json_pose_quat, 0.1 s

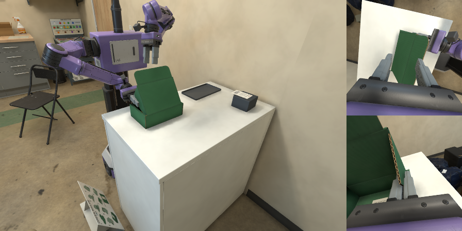R 569 -150 1011, 98 -2 -19, -4 -100 -8, 6. L 571 -74 1214, 19 -19 -96, -98 -9 -17, 56. Base. Camera 1309 -523 1442, -66 54 -52, 61 79 4
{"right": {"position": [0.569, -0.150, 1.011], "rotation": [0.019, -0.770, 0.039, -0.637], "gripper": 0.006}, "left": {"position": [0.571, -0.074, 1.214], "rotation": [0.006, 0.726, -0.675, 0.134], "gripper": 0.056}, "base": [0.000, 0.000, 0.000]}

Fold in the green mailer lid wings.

{"right": {"position": [0.569, -0.149, 1.010], "rotation": [0.020, -0.770, 0.040, -0.637], "gripper": 0.000}, "left": {"position": [0.573, -0.078, 1.208], "rotation": [0.006, 0.721, -0.680, 0.134]}}
